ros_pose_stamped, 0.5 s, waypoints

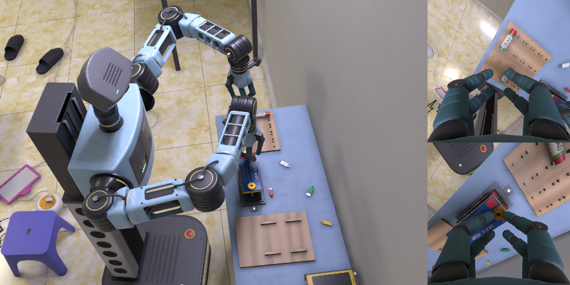R 433 110 109, 7 -4 -100, 45 89 0, 13, tips 19 -15 131, 19 15 131, -19 14 131, -19 -15 131. L 386 324 151, 0 -1 -100, 70 -71 1, 17, tips 19 17 131, 19 -17 131, -19 -17 130, -19 17 131. Base. Camera 531 -813 1411, -14 59 -80, 99 11 -9
right_pose: {position: {x: 0.4334, y: 0.1102, z: 0.1094}, orientation: {x: 0.231, y: 0.972, z: -0.011, w: 0.040}}
right_gripper: {position: 0.0132}
right_thumb: {thumb_x: 0.0186, thumb_y: -0.0147, thumb_z: 0.1313}
right_index: {index_x: 0.0186, index_y: 0.0146, index_z: 0.1308}
right_middle: {middle_x: -0.0186, middle_y: 0.0144, middle_z: 0.1310}
right_ring: {ring_x: -0.0186, ring_y: -0.0146, ring_z: 0.1308}
left_pose: {position: {x: 0.3855, y: 0.3237, z: 0.1509}, orientation: {x: 0.926, y: 0.378, z: -0.001, w: 0.004}}
left_gripper: {position: 0.0175}
left_thumb: {thumb_x: 0.0185, thumb_y: 0.0169, thumb_z: 0.1309}
left_index: {index_x: 0.0186, index_y: -0.0168, index_z: 0.1307}
left_middle: {middle_x: -0.0186, middle_y: -0.0171, middle_z: 0.1304}
left_ring: {ring_x: -0.0186, ring_y: 0.0170, ring_z: 0.1305}
base: {forward: 0.0000, left: 0.0000, turn_left: 0.000}

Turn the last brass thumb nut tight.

right_pose: {position: {x: 0.4316, y: 0.1085, z: 0.1082}, orientation: {x: 0.293, y: 0.955, z: -0.014, w: 0.038}}
right_gripper: {position: 0.0000}
right_thumb: {thumb_x: 0.0186, thumb_y: 0.0007, thumb_z: 0.1259}
right_index: {index_x: 0.0186, index_y: -0.0058, index_z: 0.1230}
right_middle: {middle_x: -0.0186, middle_y: -0.0065, middle_z: 0.1229}
right_ring: {ring_x: -0.0186, ring_y: 0.0056, ring_z: 0.1227}
left_pose: {position: {x: 0.3856, y: 0.3237, z: 0.1508}, orientation: {x: 0.926, y: 0.378, z: -0.001, w: 0.004}}
left_gripper: {position: 0.0173}
left_thumb: {thumb_x: 0.0185, thumb_y: 0.0169, thumb_z: 0.1308}
left_index: {index_x: 0.0186, index_y: -0.0174, index_z: 0.1307}
left_middle: {middle_x: -0.0186, middle_y: -0.0169, middle_z: 0.1303}
left_ring: {ring_x: -0.0186, ring_y: 0.0163, ring_z: 0.1304}
base: {forward: -0.0001, left: 0.0001, turn_left: 0.000}
